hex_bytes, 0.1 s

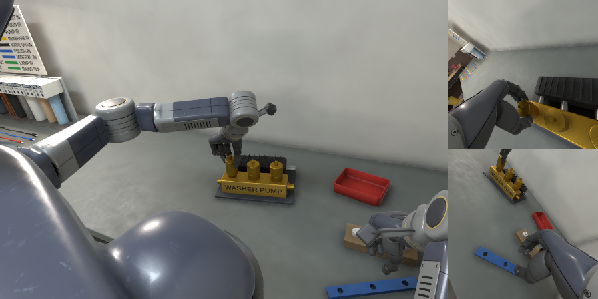R 252 498 373, 0 100 0, 0 0 100, 27, tips 15 25 124, 23 67 126, 6 68 126, -10 41 66, -21 39 59. L -30 476 730, 0 100 0, 51 0 -86, 30, tips 15 -25 124, 24 -70 125, 6 -71 125, -10 -42 57, -22 -41 52. Base. Camera 594, -6 51 86, 99 11 0

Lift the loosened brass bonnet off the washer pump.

8048027FE800800800B5A8008008008008008008008008008008008008008008007F78017A77F48058F2D7F8008008008008008008008008008017F47F6800800800800800800
